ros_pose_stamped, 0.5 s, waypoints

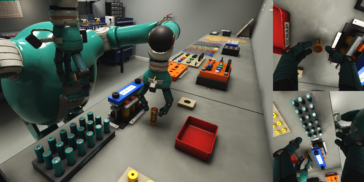R 342 -172 191, 0 1 -100, -97 26 0, 92, tips 0 -55 146, 12 54 146, -12 54 146. L 502 11 66, 1 0 -100, -98 -20 -1, 35, tips 0 27 145, 12 -26 147, -12 -25 146. Base. Camera 680 -427 383, -44 76 -47, 86 52 4
right_pose: {position: {x: 0.3422, y: -0.1715, z: 0.1906}, orientation: {x: -0.609, y: 0.793, z: 0.003, w: 0.003}}
right_gripper: {position: 0.0916}
right_thumb: {thumb_x: 0.0000, thumb_y: -0.0548, thumb_z: 0.1457}
right_index: {index_x: 0.0115, index_y: 0.0541, index_z: 0.1464}
right_middle: {middle_x: -0.0115, middle_y: 0.0537, middle_z: 0.1465}
left_pose: {position: {x: 0.5023, y: 0.0106, z: 0.0657}, orientation: {x: -0.776, y: 0.631, z: -0.003, w: 0.001}}
left_gripper: {position: 0.0351}
left_thumb: {thumb_x: 0.0000, thumb_y: 0.0267, thumb_z: 0.1455}
left_index: {index_x: 0.0115, index_y: -0.0256, index_z: 0.1468}
left_middle: {middle_x: -0.0115, middle_y: -0.0254, middle_z: 0.1464}
base: {forward: 0.0000, left: 0.0000, turn_left: 0.000}

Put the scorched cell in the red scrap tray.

right_pose: {position: {x: 0.3422, y: -0.1715, z: 0.1908}, orientation: {x: -0.609, y: 0.793, z: 0.003, w: 0.003}}
right_gripper: {position: 0.0922}
right_thumb: {thumb_x: 0.0000, thumb_y: -0.0550, thumb_z: 0.1454}
right_index: {index_x: 0.0115, index_y: 0.0545, index_z: 0.1462}
right_middle: {middle_x: -0.0115, middle_y: 0.0541, middle_z: 0.1464}
left_pose: {position: {x: 0.5023, y: 0.0106, z: 0.0659}, orientation: {x: -0.776, y: 0.631, z: -0.003, w: 0.001}}
left_gripper: {position: 0.0187}
left_thumb: {thumb_x: 0.0000, thumb_y: 0.0178, thumb_z: 0.1454}
left_index: {index_x: 0.0115, index_y: -0.0165, index_z: 0.1468}
left_middle: {middle_x: -0.0115, middle_y: -0.0173, middle_z: 0.1464}
base: {forward: -0.0002, left: 0.0002, turn_left: 0.000}
